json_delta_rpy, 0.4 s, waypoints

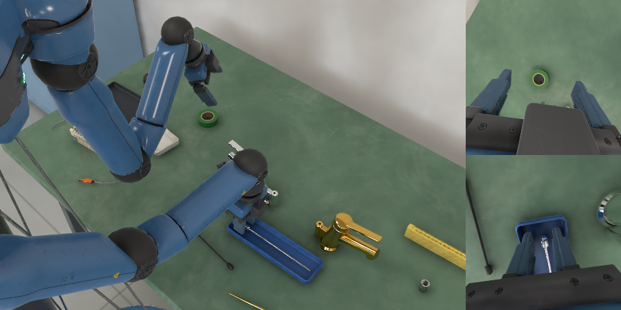R 383 274 23, -7 4 -100, 50 86 0, 29. L 250 590 182, 27 31 -91, 4 -95 -31, 94. Camera 516 -467 1072, -14 67 -73, 98 18 -3

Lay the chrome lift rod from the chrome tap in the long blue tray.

{"right": {"position": {"x": 6.4, "y": -2.8, "z": 59.5}, "rotation": {"roll": 0.1, "pitch": 0.1, "yaw": 0.0}}, "left": {"position": {"x": 0.0, "y": -0.1, "z": 0.1}}}
